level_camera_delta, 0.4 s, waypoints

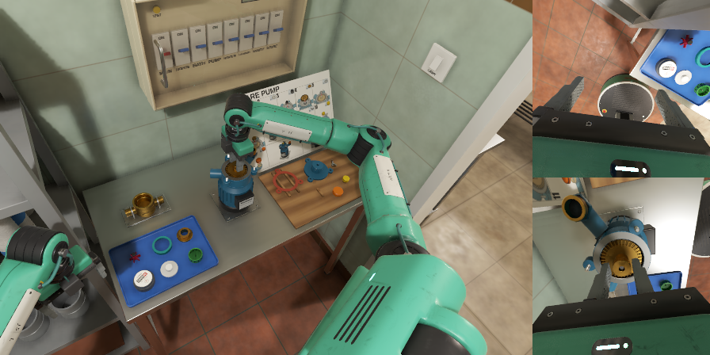R -19 793 702, 0 100 1, 53 1 -85, 33. L -352 791 285, 0 100 0, 63 0 78, 110. Base. Camera 996, 7 77 63, 100 -9 0

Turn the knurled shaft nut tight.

R500500500500387500500 L500500500 B500500500
